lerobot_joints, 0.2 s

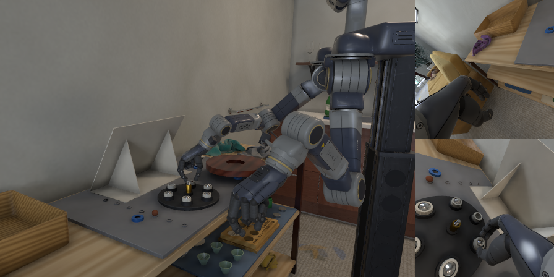R joints 5 51 -69 66 20 -63 49, 584 38 62, 0 0 -100, 98 19 0, 24, tips 15 27 124, 24 66 125, 7 67 125, -10 42 58, -22 41 52. L joints 87 17 -27 110 22 -90 -16, 314 525 138, 0 -1 -100, -82 -57 1, 25, tips 14 -26 125, 23 -67 126, 7 -67 126, -9 -40 66, -21 -39 59. Torso joints 651. Base. Camera 269 1132 455, 22 -96 -20, -97 -22 1
{"right_j1.pos": 5.4, "right_j2.pos": 51.0, "right_j3.pos": -69.3, "right_j4.pos": 66.1, "right_j5.pos": 19.9, "right_j6.pos": -63.1, "right_j7.pos": 48.8, "right_grip.pos": 25, "right_thumb_x.pos": 14.7, "right_thumb_y.pos": 27.1, "right_thumb_z.pos": 124.1, "right_index_x.pos": 23.5, "right_index_y.pos": 66.0, "right_index_z.pos": 125.1, "right_middle_x.pos": 6.8, "right_middle_y.pos": 66.6, "right_middle_z.pos": 125.4, "right_ring_x.pos": -9.7, "right_ring_y.pos": 41.7, "right_ring_z.pos": 57.9, "right_little_x.pos": -22.4, "right_little_y.pos": 41.4, "right_little_z.pos": 52.5, "left_j1.pos": 87.1, "left_j2.pos": 16.9, "left_j3.pos": -27.4, "left_j4.pos": 110.1, "left_j5.pos": 21.6, "left_j6.pos": -89.9, "left_j7.pos": -16.5, "left_grip.pos": 26, "left_thumb_x.pos": 14.4, "left_thumb_y.pos": -26.3, "left_thumb_z.pos": 124.6, "left_index_x.pos": 23.3, "left_index_y.pos": -66.7, "left_index_z.pos": 125.6, "left_middle_x.pos": 6.7, "left_middle_y.pos": -66.8, "left_middle_z.pos": 125.5, "left_ring_x.pos": -9.5, "left_ring_y.pos": -40.1, "left_ring_z.pos": 65.8, "left_little_x.pos": -20.9, "left_little_y.pos": -38.8, "left_little_z.pos": 59.4, "t1.pos": 651.1, "forward.pos": 0.0, "left.pos": 0.0, "turn_left.pos": 0.0}

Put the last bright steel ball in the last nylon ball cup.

{"right_j1.pos": 5.4, "right_j2.pos": 51.0, "right_j3.pos": -69.3, "right_j4.pos": 66.1, "right_j5.pos": 19.9, "right_j6.pos": -63.1, "right_j7.pos": 48.8, "right_grip.pos": 26, "right_thumb_x.pos": 14.8, "right_thumb_y.pos": 26.9, "right_thumb_z.pos": 124.2, "right_index_x.pos": 23.5, "right_index_y.pos": 66.7, "right_index_z.pos": 125.1, "right_middle_x.pos": 6.7, "right_middle_y.pos": 67.0, "right_middle_z.pos": 125.4, "right_ring_x.pos": -9.7, "right_ring_y.pos": 40.7, "right_ring_z.pos": 64.9, "right_little_x.pos": -21.4, "right_little_y.pos": 39.5, "right_little_z.pos": 58.5, "left_j1.pos": 87.1, "left_j2.pos": 16.9, "left_j3.pos": -27.4, "left_j4.pos": 110.1, "left_j5.pos": 21.6, "left_j6.pos": -89.9, "left_j7.pos": -16.5, "left_grip.pos": 26, "left_thumb_x.pos": 14.5, "left_thumb_y.pos": -26.4, "left_thumb_z.pos": 124.6, "left_index_x.pos": 23.3, "left_index_y.pos": -66.7, "left_index_z.pos": 125.6, "left_middle_x.pos": 6.6, "left_middle_y.pos": -66.9, "left_middle_z.pos": 125.5, "left_ring_x.pos": -9.5, "left_ring_y.pos": -40.3, "left_ring_z.pos": 65.7, "left_little_x.pos": -20.7, "left_little_y.pos": -38.7, "left_little_z.pos": 59.4, "t1.pos": 651.1, "forward.pos": 0.0, "left.pos": 0.0, "turn_left.pos": 0.0}
